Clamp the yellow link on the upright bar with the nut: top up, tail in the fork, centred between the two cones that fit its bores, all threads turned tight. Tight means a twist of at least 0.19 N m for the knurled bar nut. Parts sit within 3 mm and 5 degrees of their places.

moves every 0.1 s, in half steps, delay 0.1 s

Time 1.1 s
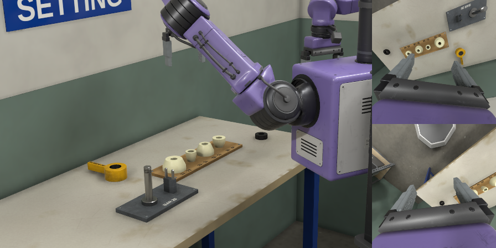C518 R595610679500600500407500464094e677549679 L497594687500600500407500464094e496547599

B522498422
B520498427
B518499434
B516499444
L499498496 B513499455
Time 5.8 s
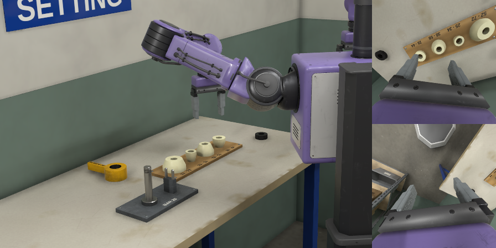C518 R623610692500600500400500498094e702549663 L510650716500600500406500465076e480571641

L482590486500482500500e490532507
L491566491500486500500
L497540495
hold
hold
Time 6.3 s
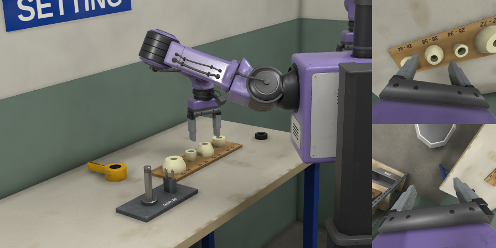C518 R623610692500600500400500498094e702549663 L508662714500600500410500457076e479575642

hold
hold
L498526501
L497550502
L497566502
L498564501
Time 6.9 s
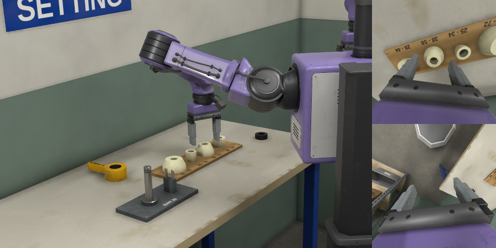C518 R623610692500600500400500498094e702549663 L508668714500600500410500456076e479576644

L500546500
hold
L500510500
hold
hold
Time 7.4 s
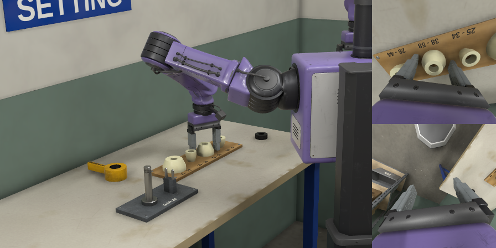C518 R623610692500600500400500498094e702549663 L508674714500600500410500457076e480577647

L500500500500500500460
L500500500500500500460
L500500500500500500460
L500500500500500500490
L500500500500500500490
L500500500500500500490
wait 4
L502502499e505490504
Le526456519
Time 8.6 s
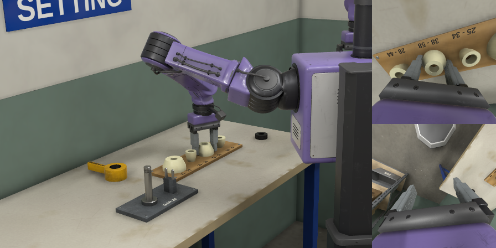C518 R623610692500600500400500498094e702549663 L508674714500600500410500457057e480577647

Le547428535
Le568410547
Le583406551
Le593410554
Le600420554
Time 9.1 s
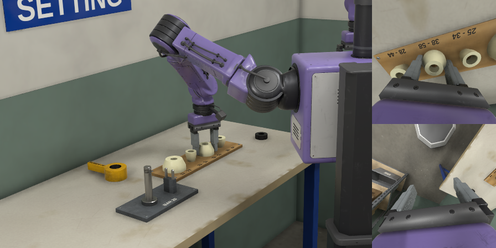C518 R623610692500600500400500498094e701549663 L508674714501600500410500457057e488566652

Le602434553
Le599446550
Le597458546
Le596466545
L497500500e593476541
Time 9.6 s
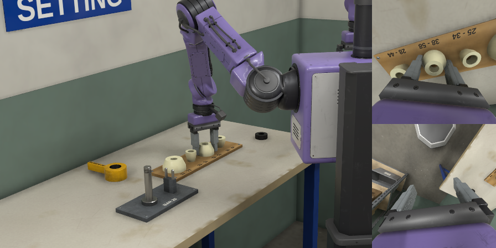C518 R623610692500600500400500498094e701549663 L508674714501600500410501457057e506553662

Le591482538
Le587490536
Le586494534
Le586500534
Le585506533
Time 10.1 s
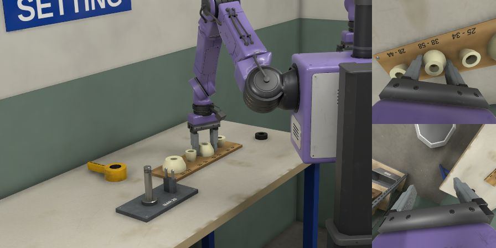C518 R623610692500600500400500498094e701549663 L508674714500600500410500457057e525549670

L500498500e584508528
L500480500e570498512
L499456498
L497424492500496500500
L492404479500494500500
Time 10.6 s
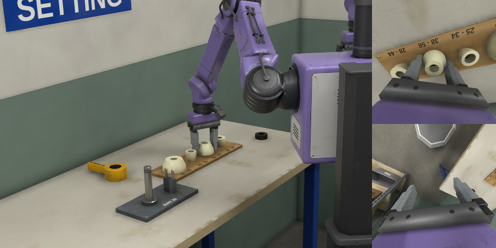C518 R623610692500600500400500498094e701549663 L508672714500600500410500457057e536549673

L482400454500490500500
L469406429500488500500
L456424401500488500500
L448440382500486500500
L445458367499486498500e499458427
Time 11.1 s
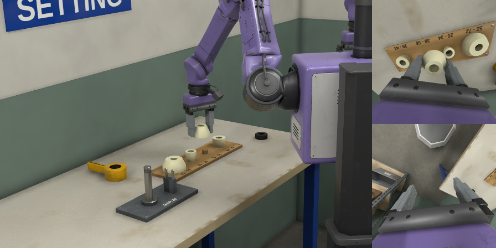C518 R623610692500600500400500498094e701549663 L504655705500600501413500451057e540538660

L442470360497486500500
L441476358497486500500
L441480358498486501500e504480453
L441482358498486501500e515488472
L439482357498486501500e521496495
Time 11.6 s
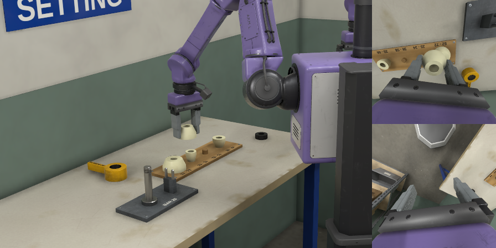C518 R623610692500600500400500498094e702549663 L492648680500600501417501444057e539531646

L439480357498486501500e517504510
L439480359498486501500e509508523
L439480359498486501500e496514532
L438480358498486501500e480520541
L438482358498486501500e461522542
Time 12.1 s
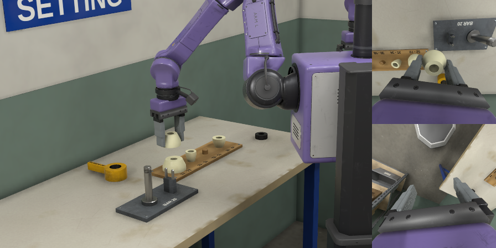C518 R623610692500600500400500498094e702549663 L480644651500600501423501436057e540531648

L440484361498486501500e445518527
L445490375498484501500
L451500390497486502500
L465510417496488501500e440510491
L475518441496492501500e450512499
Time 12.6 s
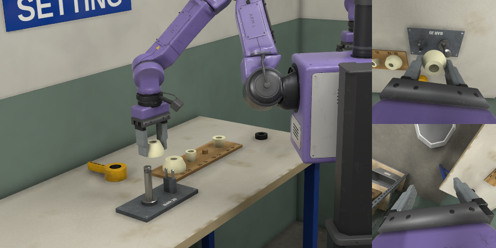C518 R623610692500600500400500498094e702549663 L469642627500600501430501429057e529533649

L487518468e466512504
Le482508506
L498504494
hold
hold
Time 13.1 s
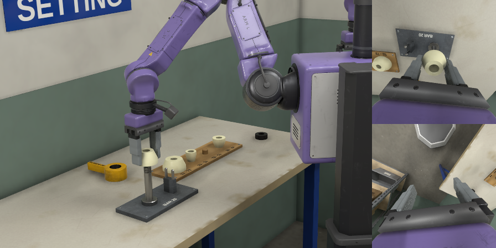C518 R623610692500600500400500498094e702549663 L467644622500600500432500427057e525535649

hold
hold
L501512502
L501522502
L501536502
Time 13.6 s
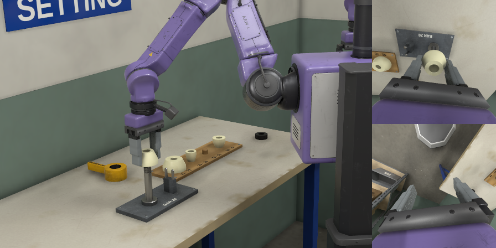C518 R623610692500600500400500498094e702549663 L467645621500600500432500427057e525535649

L498546501
L500562500
L500580500
L502592499e426526482
L502594499e420536488
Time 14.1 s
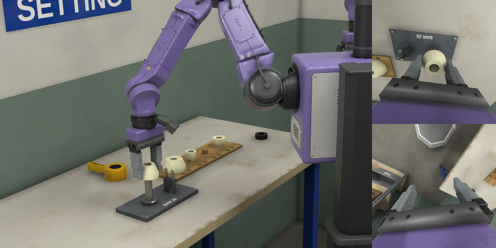C518 R623610692500600500400500498094e702549663 L467656622500600500432500427057e517537647

L502582499e432538497
L502564499e448532500
L502538499e467522499
Le483510497
L500506500
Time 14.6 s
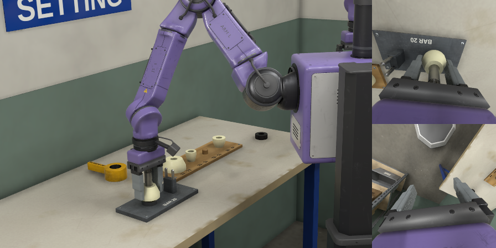C518 R623610692500600500400500498094e702549663 L467669622500600500432500427057e505543646

hold
hold
hold
L500500500500500500531
L500494500
L502474499
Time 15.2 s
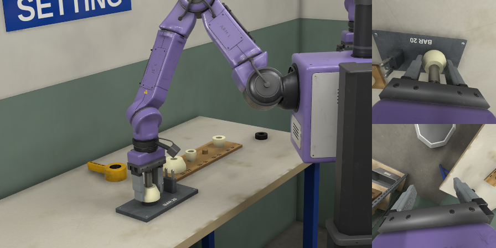C518 R623610692500600500400500498094e702549663 L467670622500600500432500427074e504543646

L502448499
L502412499e574472528
L498388501e593468534
L495380511500496500500e597474536
L489388523500494500500e585482533
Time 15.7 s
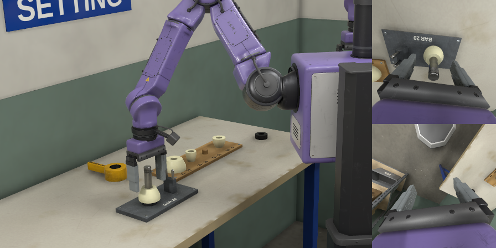C518 R623610692500600500400500498094e701549663 L467659622499600500432500427088e513539649

L474414550502490499500e562496535
L458444579502486499500
L445478606500484497500
L435504622500484500500
L432522629500484500500
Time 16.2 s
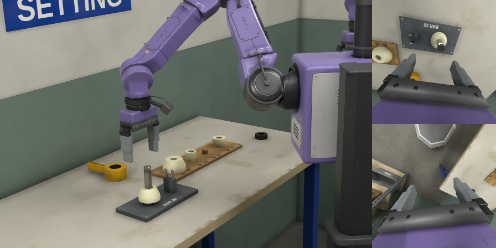C518 R623610692500600500400500498094e702549663 L461643634500600500438500422088e524540658

L432530632500484500500e465548547
L432536632503484500500e459554546
L433542629503484500500
L435552625503482500500
L439560617503482500500
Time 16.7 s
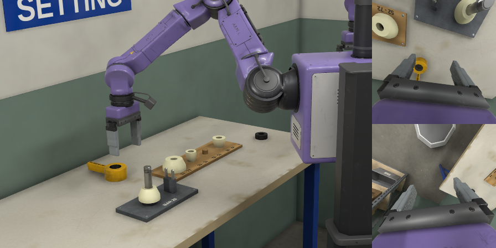C518 R623610692500600500400500498094e702549663 L448649658500600500446500416088e517550667

L449568598503482500500
L460570575501484502500
L475564547501486502500
L485552528e478540518
L494534512
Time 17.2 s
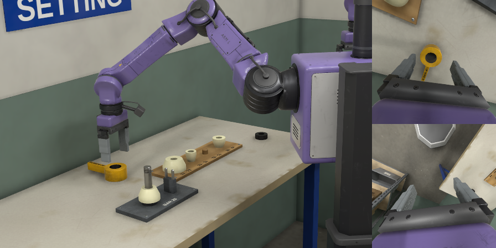C518 R623610692500600500400500498094e702549663 L440662674500600500456500410088e509561671

hold
hold
hold
hold
L498526501
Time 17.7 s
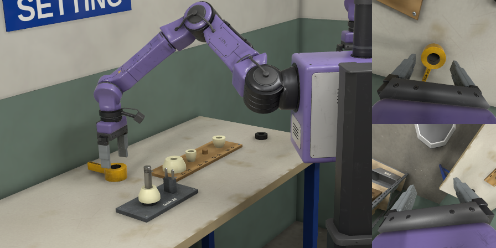C518 R623610692500600500400500498094e702549663 L439665675500600500457500410088e508562672

L498550501
L500564503
L500562503
L500544500
L500524500
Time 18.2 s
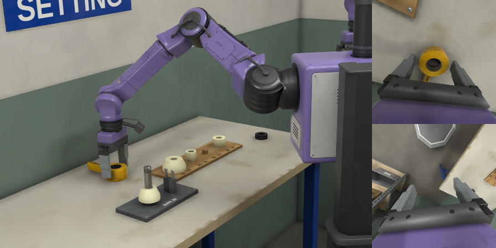C518 R623610692500600500400500498094e702549663 L439674676500600500457500410088e505566673

hold
hold
hold
L500502500500500500460
L500502500500500500460
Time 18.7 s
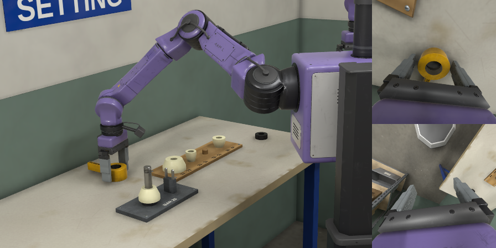C518 R623610692500600500400500498094e702549663 L439676676500600500457500410088e504568673

L500500500500500500460
L500500500500500500490
L500500500500500500490
L500500500500500500490
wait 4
L500490500
L500478500
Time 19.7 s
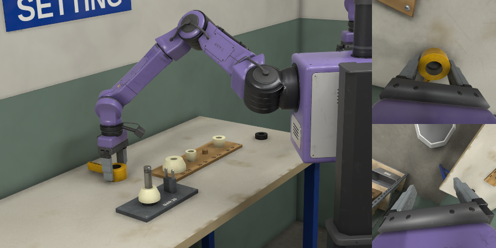C518 R623610692500600500400500498094e702549663 L439676676500600500457500410068e504568673

L500458500e517480500
L502438499
L504424495500510500500
L507414493500520500500
L510414483500534500500
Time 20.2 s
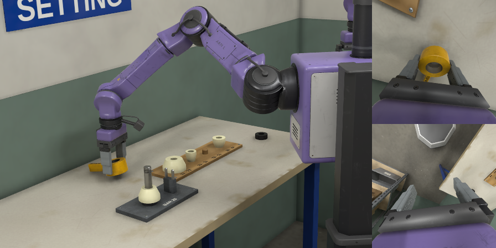C518 R623610692500600500400500498094e701549663 L439669676500600500456500410068e507565673

L516420471500544500500
L523426457500552500500e530446474
L531434444500554500500
L537440432500556500500
L541446427500556500500
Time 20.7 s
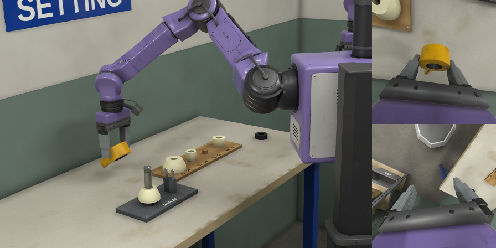C518 R623610692500600500400500498094e701549663 L442654669500600500431500428068e513552667

L544456420500556500500
L545462419500556500500
L546468416500556500500
L546470416500554500500e526456457
L546474416500554500500e525460455
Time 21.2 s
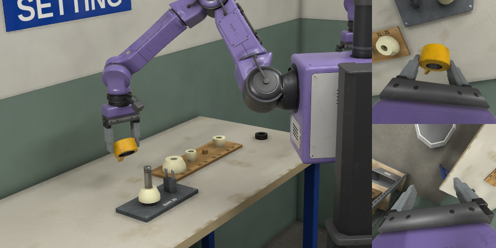C518 R623610692500600500400500498094e701549663 L449648655500600500411500455068e518544660

L546474416500554500500
L547476415500556500500
L547474415500556500500e529468457
L546478416500556500500e530478476
L544478420500556500500e528490495
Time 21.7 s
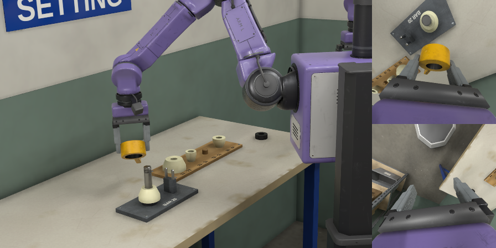C518 R623610692500600500400500498094e701549663 L458644639501600500401501490068e522536650

L541484427500556500500e522498507
L535488436500556503500e517498503
L529496445500556503500e509498496
L525502455498554501500e502500499
L518506467500544500500e494502499
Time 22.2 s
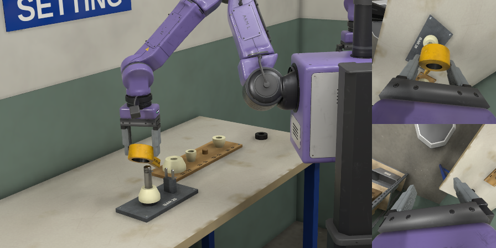C518 R623610692500600500400500498094e701549663 L465642625500600500405500530068e526534649

L513508481500532500500e492504499
L508510487e492506499
hold
hold
hold
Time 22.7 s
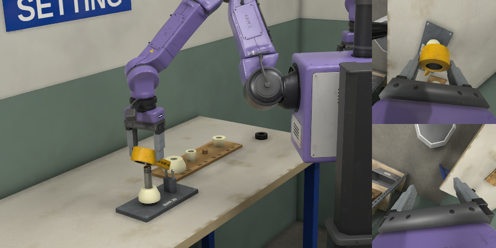C518 R623610692500600500400500498094e702549663 L467642622500600502411499546068e526534648

L500508493
hold
hold
L500498497504500495500e490504503
L503490500513502491500e484504499
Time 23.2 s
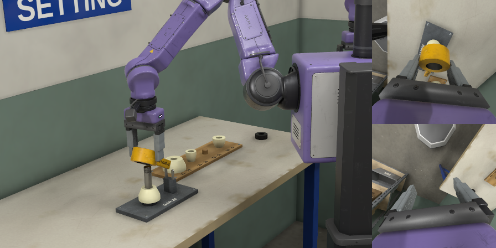C518 R623610692500600500400500498094e702549663 L467642622500600502412499547068e526534648

L503486505526502484500e470502485
L505484507535502480500e455502468
L506486508541502478500e443504455
L508490504544502476500e434508449
L505494504545504478500e428514448
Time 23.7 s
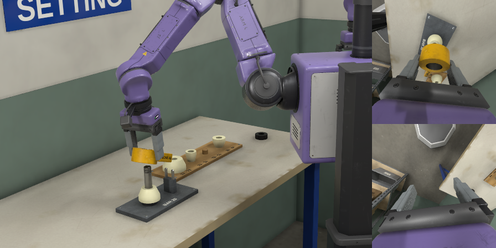C518 R622610692500600500400500498094e701549663 L468641623510598517412500548068e520534645

L504498502545504478500e428520451
L503498500538502481500
L503498500530502484500e448520466
L503496500520502490500
hold
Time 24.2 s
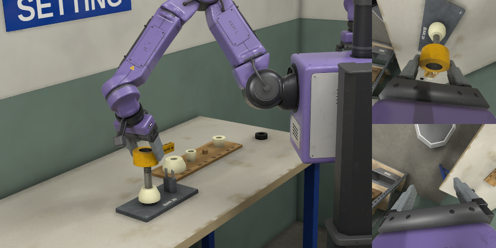C518 R622610692500600500400500498094e702549663 L468641624523588542413500549068e508537636

L503496500
L503496500502500499500
hold
hold
L502494499502500499500
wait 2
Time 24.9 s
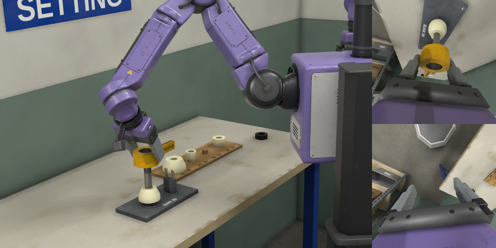C518 R623610692500600500400500498094e702549663 L469641624526585546413499550068e506538635

hold
hold
L502496499
hold
L503494498
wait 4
L503520500e480520520
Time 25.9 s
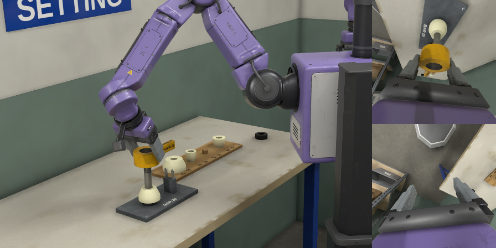C518 R623610692500600500400500498094e702549663 L469641624526585546413499550068e506538634

L501544502e461540538
L504570502e443560551
L501578502e438568547
L502572499e446560531
L500562497
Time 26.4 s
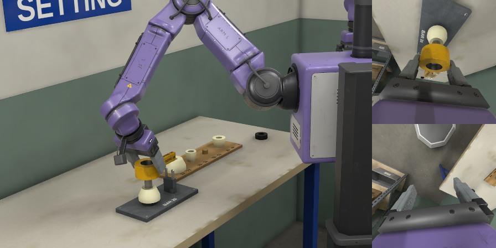C518 R623610692500600500400500498094e702549663 L469652624526585546413499550068e499545641

L502550496
L503540498
L503526498
L502512499
hold
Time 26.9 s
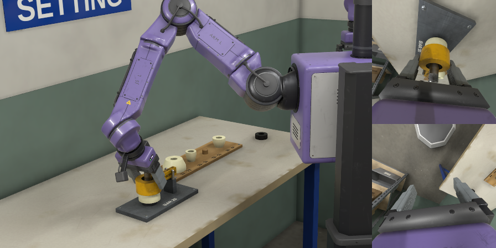C518 R623610692500600500400500498094e702549663 L469661624526585546413499550068e492553642

hold
hold
hold
L503502500500500500518
L503498500
L503476500
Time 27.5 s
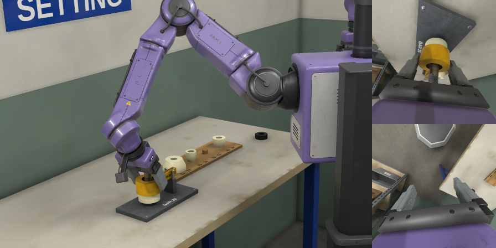C518 R623610692500600500400500498094e702549663 L469661624526585546413499550085e492553642

L500448500
L501416502497500502500
L504398509494500502500e575448533
L519400533491500504500e595448550
L528418556489498505500
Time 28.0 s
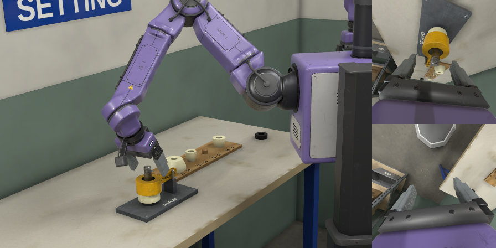C518 R623610692500600500400500498094e701549663 L469650624525586545413499550086e498547644

L528446553491500504500e587460536
L518472536e558466503
L510488517498500501476e531470475
L517496537497500502500e542480500
L532500573493498505500e573486534
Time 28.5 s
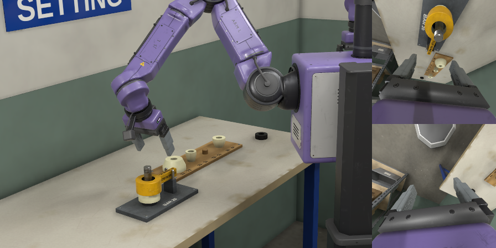C518 R623610692500600500400500498094e701549663 L473641632522589541413499549068e513540649

L551504609487498507500e606492562
L564510631486498508500e624498567
L570514637484498509500e630504562
L571518634484498509500e632510551
L568518633485498506500e628510534
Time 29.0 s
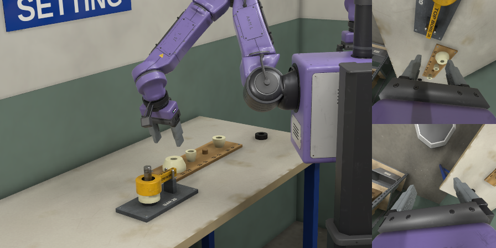C518 R623610692500600500400500498094e701549663 L483642653517593533413499549062e531538658

L568518633485496506500e621516524
L569518638486496508500e612522519
L569518638486498508500e595516506
L569518638486498508500e569506493
L569518638486498508500e543498484
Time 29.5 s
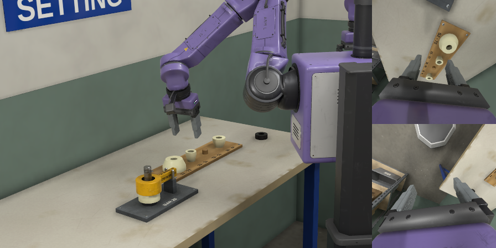C518 R623610692500600500400500498094e701549663 L495646678512597523412500547062e554541663

L567516639486498508500e522494487
L568516640486498508500e508498494
L567516642486498508500e497506507
L569518642487498507500e490514520
L567526639487498507500e481522536
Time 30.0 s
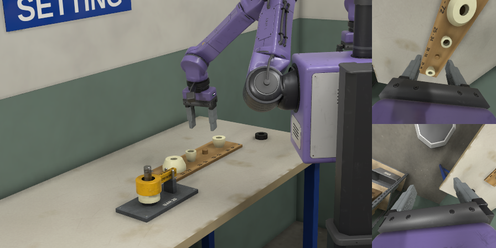C518 R623610692500600500400500498094e701549663 L508649704507599512411500546062e559542662

L565536633487496507500e475532547
L555548615486496508500e471542555
L545560593486496508500e475550557
L531560564490498507500e484550550
L517554537493498505500
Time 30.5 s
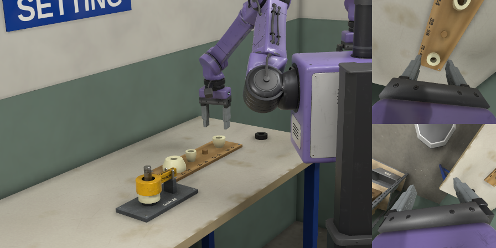C518 R623610692500600500400500498094e702549663 L519659728501600502410500544062e555550673

L507538517497500502500
hold
L501508502
hold
hold
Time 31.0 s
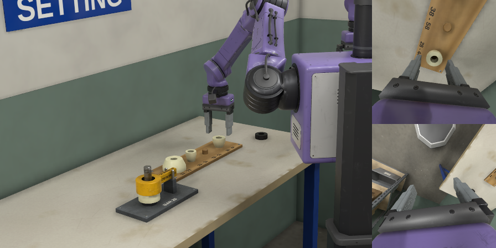C518 R623610692500600500400500498094e702549663 L520664730500600500410500544062e554554676

L498518501
L498536501
L498548501
L498546501
L498532501
hold
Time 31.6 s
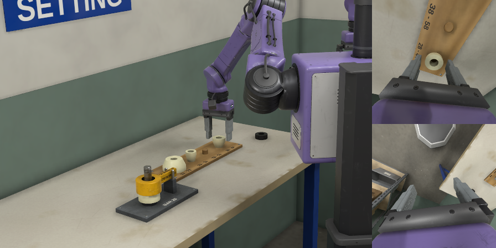C518 R623610692500600500400500498094e702549663 L520669730500600500410500544062e553557679

hold
hold
hold
L500502500500500500460
L500502500500500500460
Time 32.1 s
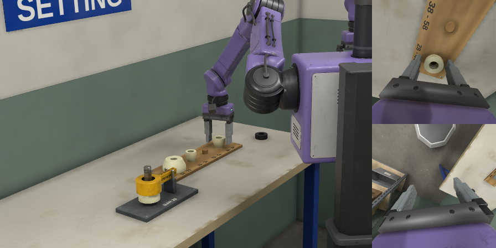C518 R623610692500600500400500498094e702549663 L520672730500600500410500544062e552558679

L500500500500500500460
L500500500500500500490
L500500500500500500490
L500500500500500500490
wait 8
L500478500
L499452498500498500500
L493420490500492500500
